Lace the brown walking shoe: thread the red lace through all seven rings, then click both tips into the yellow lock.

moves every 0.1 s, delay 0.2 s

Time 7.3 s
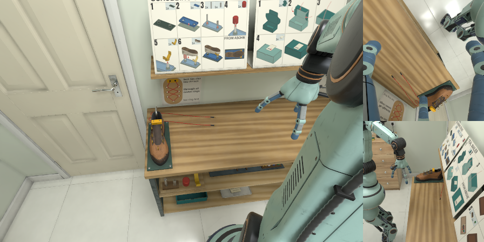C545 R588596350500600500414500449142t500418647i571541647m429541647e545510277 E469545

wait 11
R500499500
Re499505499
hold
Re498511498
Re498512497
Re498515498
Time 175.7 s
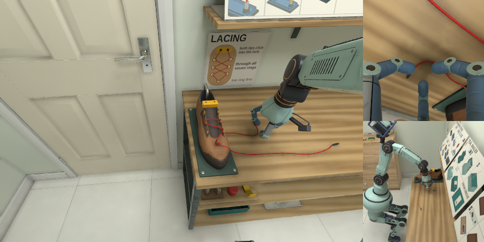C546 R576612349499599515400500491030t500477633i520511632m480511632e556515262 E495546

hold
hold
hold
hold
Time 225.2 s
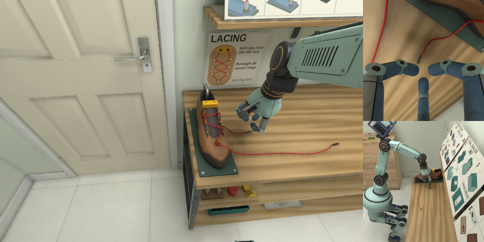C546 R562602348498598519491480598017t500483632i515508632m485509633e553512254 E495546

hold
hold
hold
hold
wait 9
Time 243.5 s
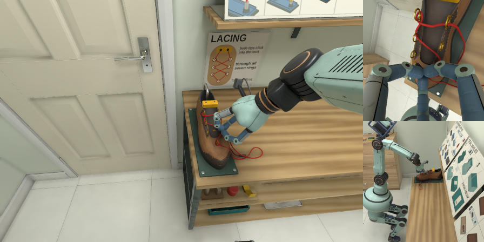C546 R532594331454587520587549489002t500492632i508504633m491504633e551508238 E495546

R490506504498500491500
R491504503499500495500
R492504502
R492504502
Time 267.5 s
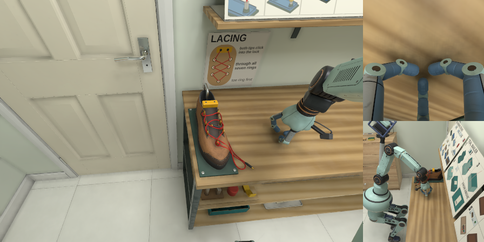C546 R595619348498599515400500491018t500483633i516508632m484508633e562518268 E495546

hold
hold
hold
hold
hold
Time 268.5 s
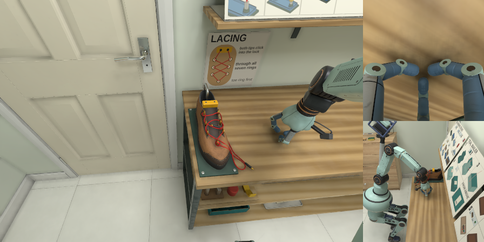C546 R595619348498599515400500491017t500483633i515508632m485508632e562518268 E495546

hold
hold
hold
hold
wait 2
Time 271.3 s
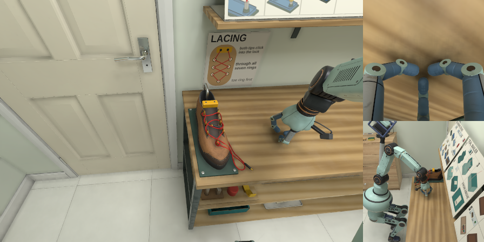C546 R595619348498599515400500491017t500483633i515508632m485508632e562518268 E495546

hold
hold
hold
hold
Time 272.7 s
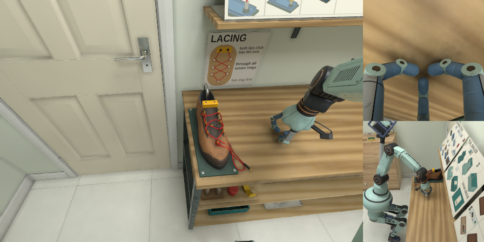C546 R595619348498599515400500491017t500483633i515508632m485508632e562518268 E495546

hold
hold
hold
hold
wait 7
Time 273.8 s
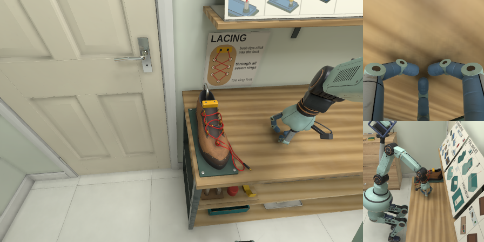C546 R595619348498599515400500491017t500483633i515508632m485508632e562518268 E495546

hold
hold
hold
hold
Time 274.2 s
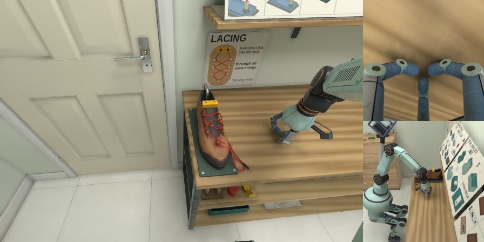C546 R595619348498599515400500491017t500483633i515508632m485508632e562518268 E495546

hold
hold
hold
hold
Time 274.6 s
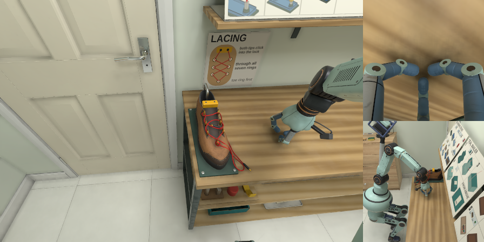C546 R595619348498599515400500491017t500483633i515508632m485508632e562518268 E495546

hold
hold
R500493500
R498487498500501500500
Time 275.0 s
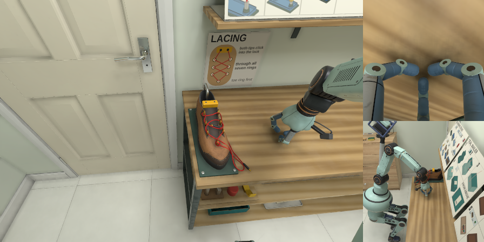C546 R595619348498599515400500491017t500483633i515508632m485508632e562518268 E495546

R489485491498508501500
R479487483496516503500
R472491476495521505500
R468496472494524505500
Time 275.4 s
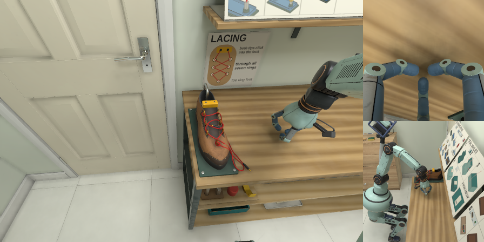C546 R593615346498599514400499496017t500483633i514508632m485508632e560516265 E495546

R467498471493526505500
R467498472493526506500
R467498471493526506500
R467498471494525506500
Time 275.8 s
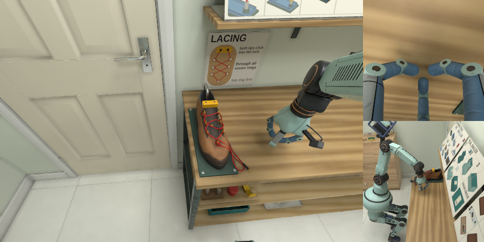C546 R580612334496600507405494531017t500483633i514508632m485508632e555512256 E495546

R467498471494525506500
R468498472493525506500
R473499477494521505500
R480499483496515504500
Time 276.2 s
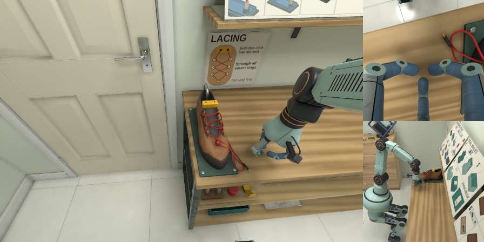C546 R566611322489599502424491565017t500483633i514508632m485508632e552509245 E495546

R489499490497508502500
hold
hold
R500501501500500501500
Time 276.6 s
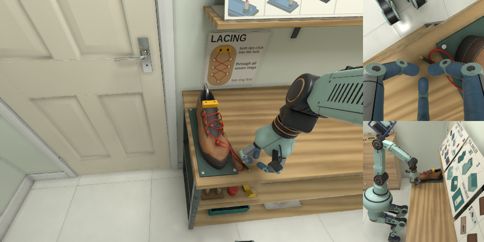C546 R557611314485599499442492581017t500483633i514508632m485508632e551508238 E495546

hold
R500500500
hold
hold
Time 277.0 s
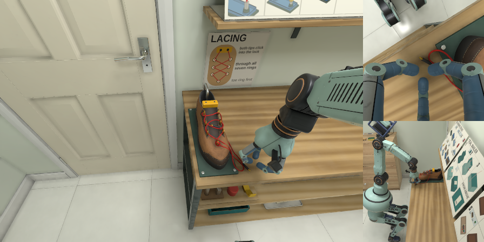C546 R557611314484599498443492582017t500483633i514508632m485508632e551508239 E495546

hold
hold
hold
R500502500500501500500
R497512498499504500500
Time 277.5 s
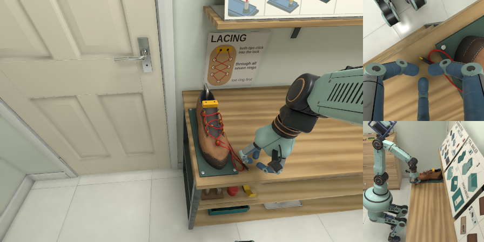C546 R557611314484599498443492581017t500483633i514508632m485508632e551508239 E495546

R495522497499507500500
R497522498499506500500
R499517499
R500509500
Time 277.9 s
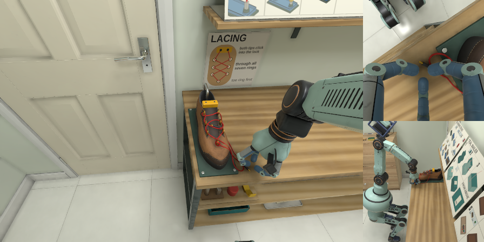C546 R556616313484599498447493585017t500483633i514508632m485508632e551509241 E495546

hold
hold
hold
hold
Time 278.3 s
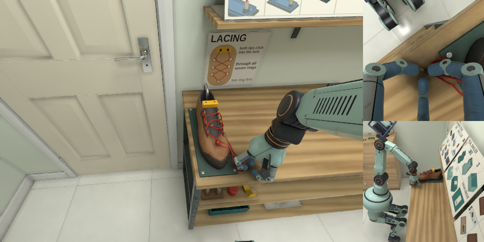C546 R555620313484599498449493586017t500483633i514508632m485508632e552509243 E495546

R500501500
R500503500
R499504500
R499504500
R500504500
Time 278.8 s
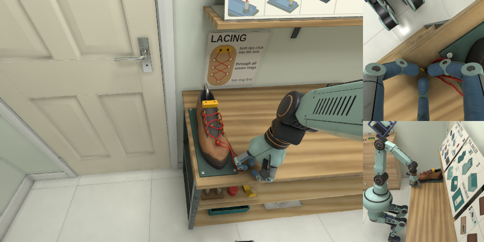C546 R555621313484599498449493586017t500483633i514508632m485508632e552509243 E495546

R500500500
hold
hold
hold
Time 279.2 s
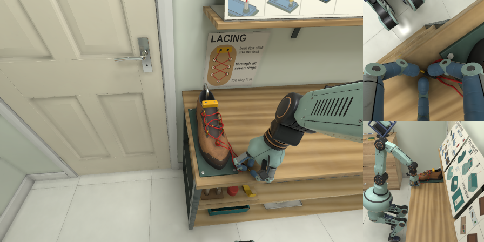C546 R555622313484599498449493586017t500484632i514508632m486508632e552509244 E495546

hold
hold
hold
Rt500502500i498499500m502499500
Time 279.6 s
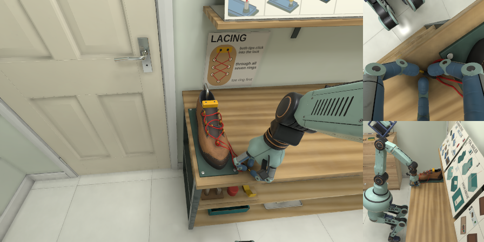C546 R555622313484599498449493586017t500484633i514508632m486508632e552509244 E495546

Rt500505500i496498500m504498500
Ri496498500
Rt500505500i496498500m504498500
Rt500504500i496498500m504498500
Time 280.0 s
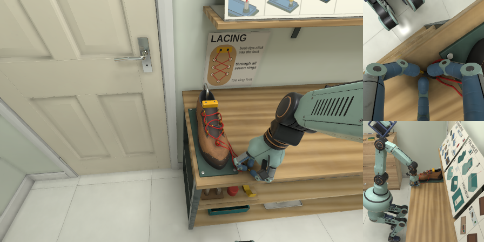C546 R555622313484599498449493586013t500485633i513507633m487507632e552509244 E495546

Rt500504500i496498500m504498500
Rt500505500i500500499m499500500
Rt500502499i496498498m503498498
Rt500503497i494497496m506497496
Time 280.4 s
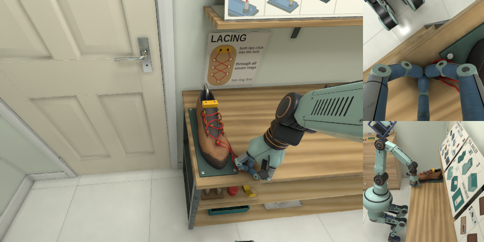C546 R555621313484599498449493586005t500491633i510505633m490506633e552509244 E495546

hold
R500501500
hold
hold
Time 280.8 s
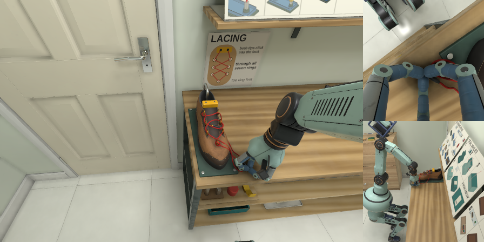C546 R555622313484599498449493586002t500492632i509504632m491505633e552509244 E495546

hold
hold
hold
R500501500
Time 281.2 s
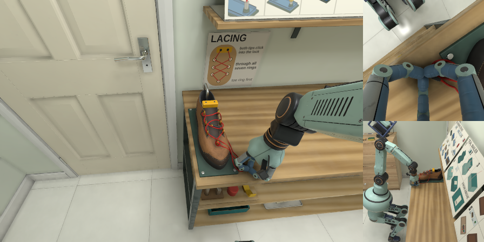C546 R555622313484599498449493586001t500493631i508504632m491504632e552509244 E495546

hold
hold
R500494500
R502489501500499500500
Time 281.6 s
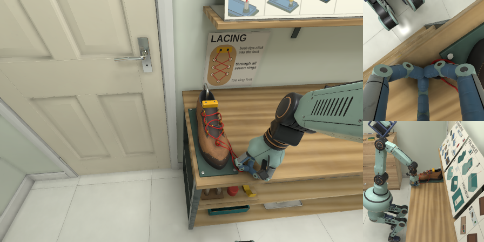C546 R555622313484599498449493586001t500493631i508504632m492504632e552509244 E495546

R512487508501493499500t500502499
R525488516503486499500
R528493519503484500500
R516498511
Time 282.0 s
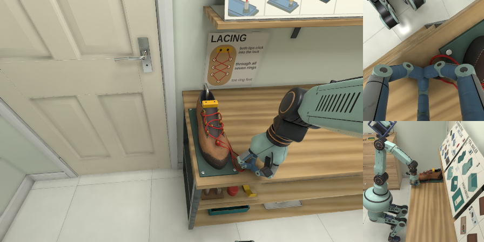C546 R557618314484599498445493583000t500493631i508504632m492504632e552509243 E495546

R504500503500497499500
hold
Rt500501500i497499499m502499499
hold
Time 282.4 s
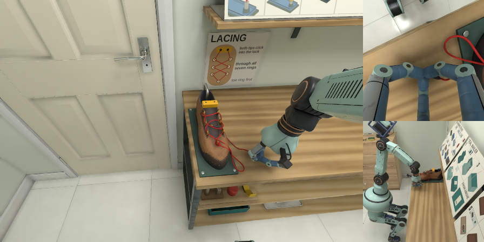C546 R565616319485599498434491574000t500493631i508504632m492504632e553510248 E495546

hold
R500492500m503499498
R499484501500500501500t500499500i498500499m502499499
R496478505499500506500t500496500i502502499m499501499
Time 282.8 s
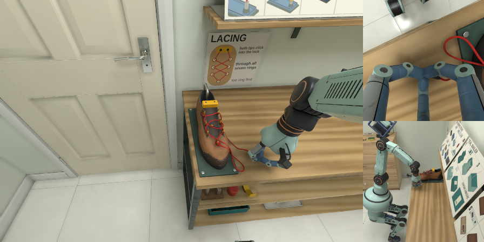C546 R565616319485599498434491574000t500493632i508504632m492504632e553510248 E495546

R493477511497500511500t500493501i505503500m496503500
R488483517496500517500t500493500i505504500m495503500
R484489522495499523500t500496501
R483492525495499526500t500498500
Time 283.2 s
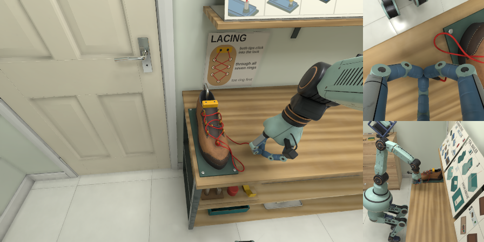C546 R563608321477597496435487575005t500489632i509505632m491505632e553510248 E495546

R483493525495500526500i501500500
R483493524495500526500
R482494524494500526500
R482494524494500526500
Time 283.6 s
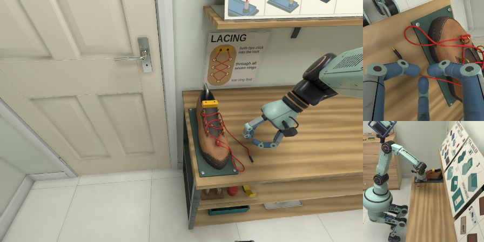C546 R555603331446583489441472576014t500485633i513508632m487507632e559515263 E495546

R483494523495500526500
R486496520496501522500
R489497515497501517500
R493498508
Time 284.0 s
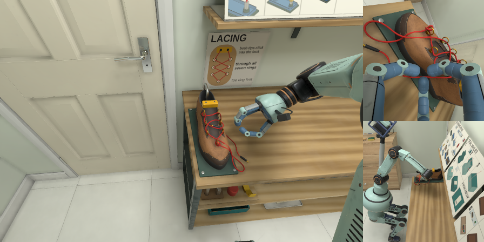C546 R546599341420557482454459579014t500485632i513507632m487507632e566525279 E495546

R497500502499500504500
R499500500500500501500
hold
hold
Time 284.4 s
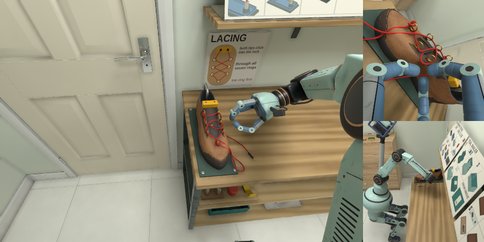C546 R543598345412543481461455580014t500485632i513507632m487507632e568530285 E495546

hold
hold
hold
hold
